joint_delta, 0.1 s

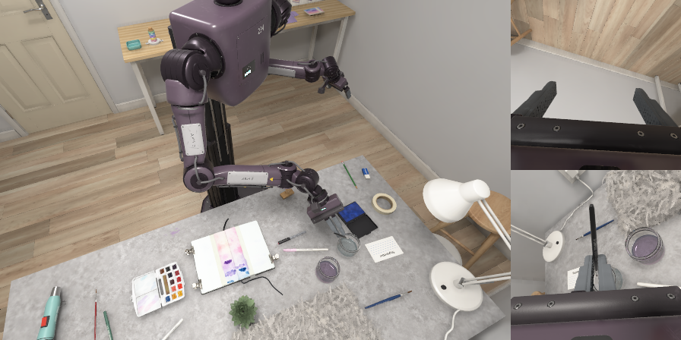R joints 12 24 -47 90 38 -50 -106, 590 -186 954, 77 -22 -59, -58 -61 -54, 6. L joints -32 6 25 121 25 -69 31, 305 519 978, 22 52 -82, -94 34 -4, 110. Torso joints 901. Base. Camera 560 -644 1776, -34 51 -79, 84 54 -1

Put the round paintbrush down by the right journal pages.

R407540619584379481588494 B500500500
